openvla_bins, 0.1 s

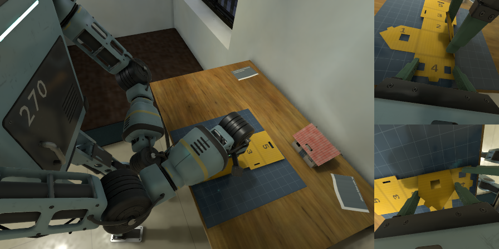R 117 128 668, -3 56 83, -94 27 -22, 86. L 33 155 695, 75 23 61, 24 77 -59, 84. Base. Camera 1416, 1 -61 -79

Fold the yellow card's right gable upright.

130 131 123 125 129 128 195 128 128 128 128 128 128 196 128 128 128
